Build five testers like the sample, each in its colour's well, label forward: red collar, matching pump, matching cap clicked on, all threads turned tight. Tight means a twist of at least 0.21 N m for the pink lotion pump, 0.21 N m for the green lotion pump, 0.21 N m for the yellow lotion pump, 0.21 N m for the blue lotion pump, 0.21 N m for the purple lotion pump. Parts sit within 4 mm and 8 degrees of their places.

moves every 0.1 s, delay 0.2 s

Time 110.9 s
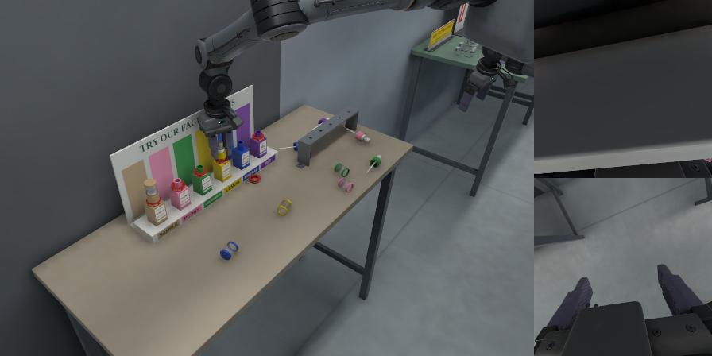C537 R678672581498598520578489561094e732625497 L471671502500600500595500531029e510559456

L500500500500550499500
L500500500500550499500
L500500500500550500500
L501500500500550500500
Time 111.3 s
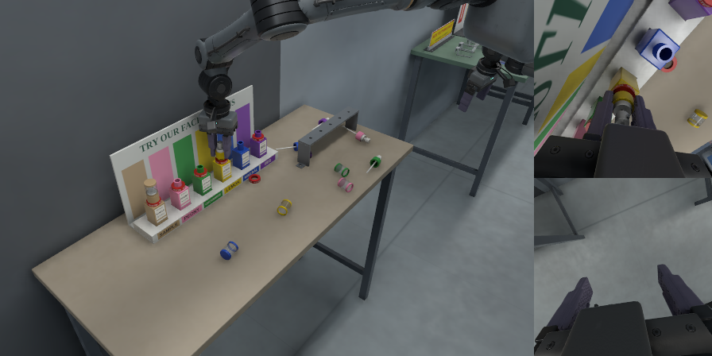C537 R678672581498598520578489561094e732625497 L471671502500600500590500457029e510559456

L501500500500551500500
L500500500500547500510
L500500499500529499508
hold
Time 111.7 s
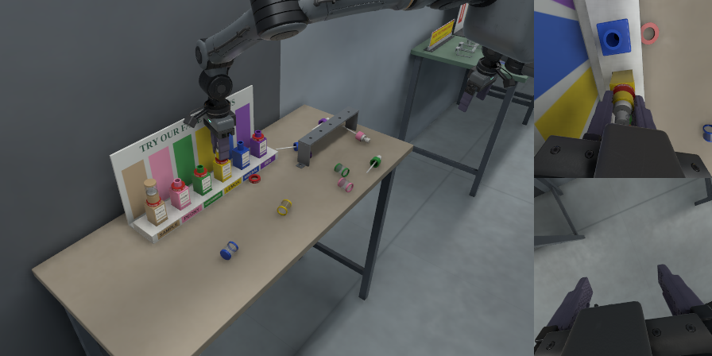C537 R678672581498598520578489561094e732625497 L471672502499600500537500407029e510559456

hold
L500500501500498500500
L500500501500487500500
L500500500500473500500e500497500
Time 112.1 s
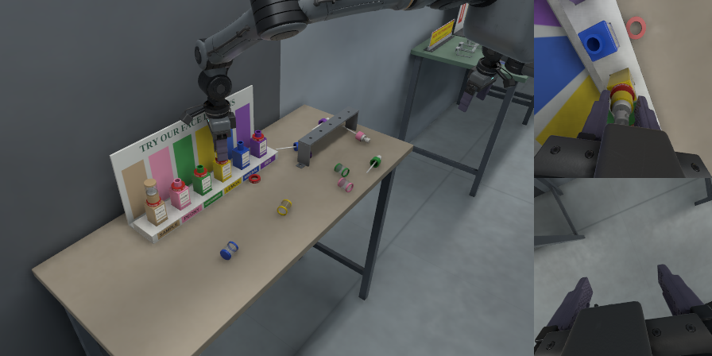C537 R678672581498598520578489561094e732625497 L471672502500600500530500405037e510559456

L500500499500461500500
L500499500500453500500
L500500500499450500500
L500500500499450500500
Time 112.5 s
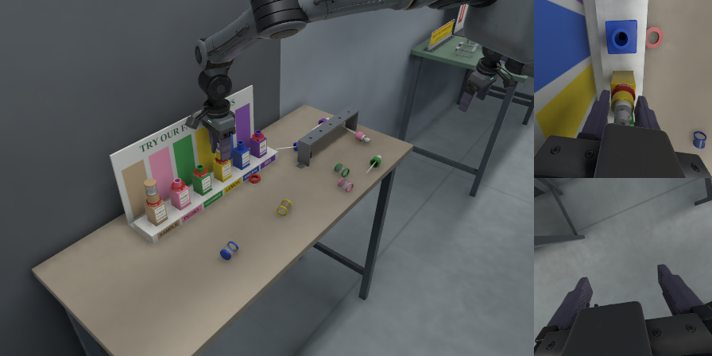C537 R678672581498598520578489561094e732625497 L471671502500600500575500434037e510558456

L500500500500450500500
L500500499500450500500
L500500500500450500500
L500500501500450500500
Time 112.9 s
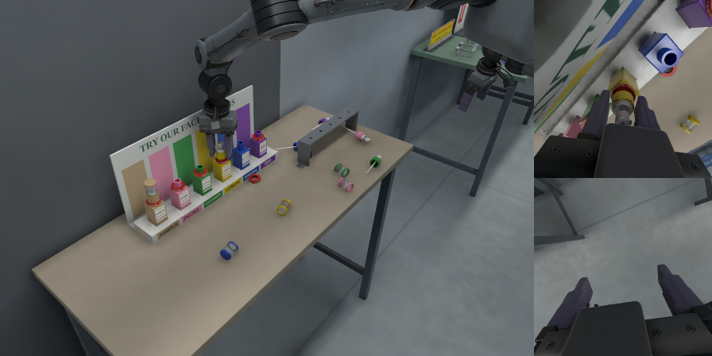C537 R678672581498598520578489561094e732625497 L471671502500600500600500505037e510559456

L500500501500450500500
L500500500500450500500
L500500500500450500500
L500500500500453500479e500499500
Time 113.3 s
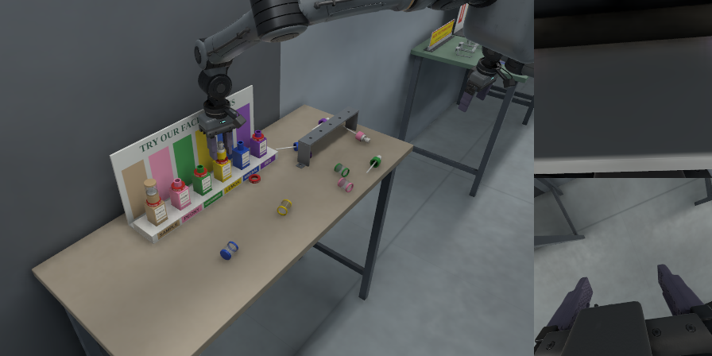C537 R678672581498598520578489561094e732625497 L471671502500600500569500572037e510560456

L501500499500471500500
L500500500500490500500
hold
hold
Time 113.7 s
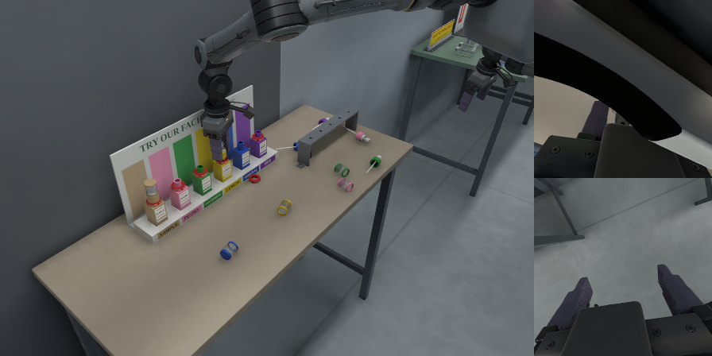C537 R678672581498598520578489561094e732625497 L471671502500600500531500595030e510559456

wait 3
L500501500500514500500
L500501500500529500500
L500501500500540500500
L500501500500547500500
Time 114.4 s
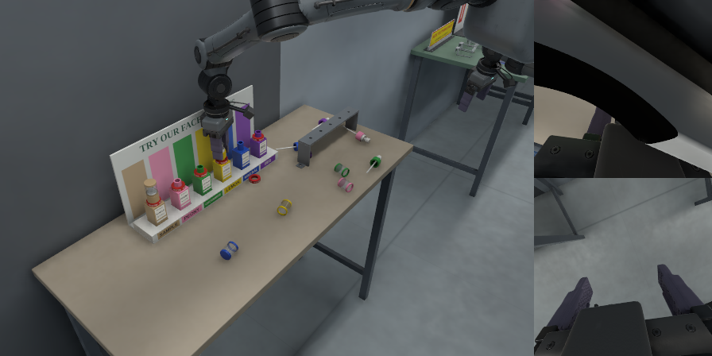C537 R678672581498598520578489561094e732625497 L471671502500600500544500590029e510559456

L500501500500550500500
L500501500500550500500
L500501500500550500500
L500501500500551500500
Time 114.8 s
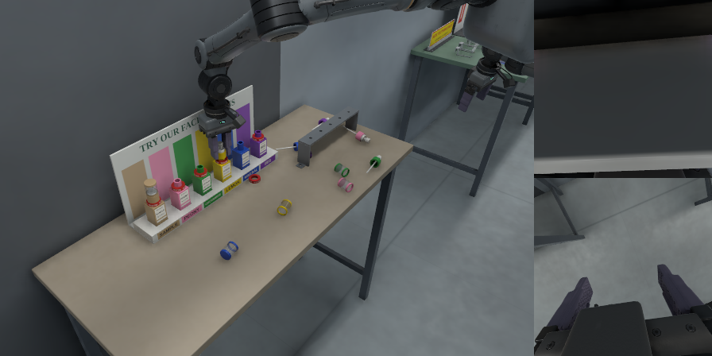C537 R678672581498598520578489561094e732625497 L471671502500600500591500540029e510559456

L500501500500551500500e500496501
L500501500500551500500
L500501500500551500500
L500501500500550500500
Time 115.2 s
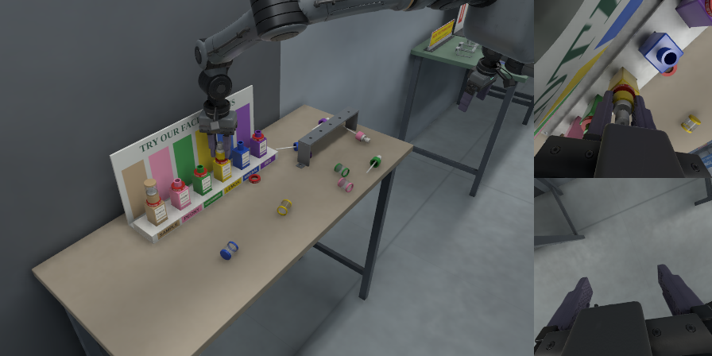C537 R678672581498598520578489561094e732625497 L471672502500600500594500466029e510558456

L500501500500550500500
L500501500500546500510
L500501500500529500508
hold
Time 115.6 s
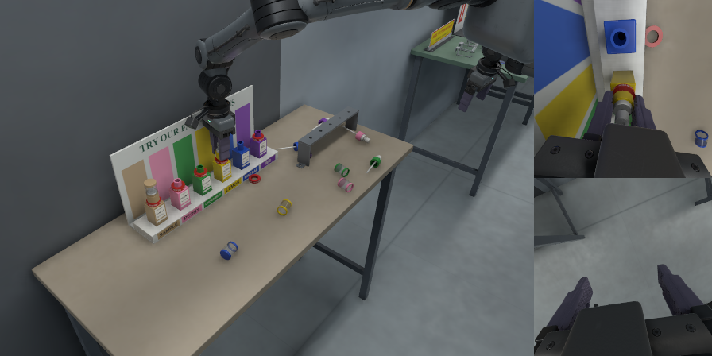C537 R678672581498598520578489561094e732625497 L471672502500600500545500411029e510558456

hold
L500500500500498500500
L500499500500486500500
L500499500500472500500
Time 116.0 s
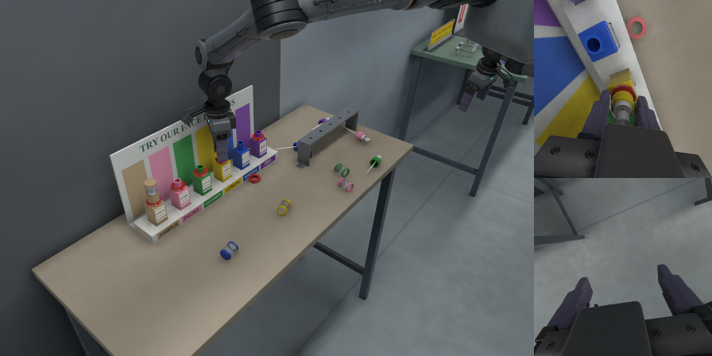C537 R678672581498598520578489561094e732625497 L471672502500600500529500404037e510558456

L500500500500461500500
L500500500500454500500
L500500500500451500500
L500500500500450500500
